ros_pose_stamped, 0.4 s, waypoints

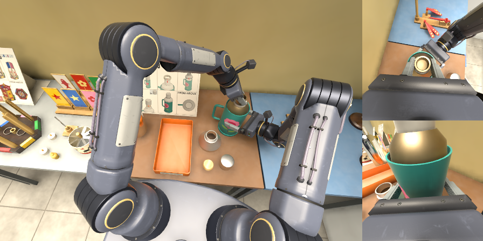R 539 -126 105, 45 85 -27, 88 -47 0, 103. L 541 -126 241, 15 -59 -79, -97 -24 0, 40. Base. Head 13 58. Camera 41 14 798, 51 12 -85, 22 -97 0
right_pose: {position: {x: 0.5392, y: -0.1259, z: 0.1053}, orientation: {x: -0.683, y: -0.411, z: -0.517, w: 0.312}}
right_gripper: {position: 0.1034}
left_pose: {position: {x: 0.5407, y: -0.1264, z: 0.2410}, orientation: {x: 0.745, y: -0.585, z: 0.253, w: 0.197}}
left_gripper: {position: 0.0402}
base: {forward: 0.0000, left: 0.0000, turn_left: 0.000}
head: {pan: 0.226, tilt: 1.012}

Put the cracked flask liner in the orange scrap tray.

right_pose: {position: {x: 0.5392, y: -0.1254, z: 0.1052}, orientation: {x: -0.688, y: -0.407, z: -0.516, w: 0.308}}
right_gripper: {position: 0.0935}
left_pose: {position: {x: 0.5413, y: -0.1261, z: 0.2915}, orientation: {x: 0.744, y: -0.586, z: 0.252, w: 0.199}}
left_gripper: {position: 0.0304}
base: {forward: 0.0004, left: -0.0006, turn_left: 0.000}
head: {pan: 0.223, tilt: 1.009}
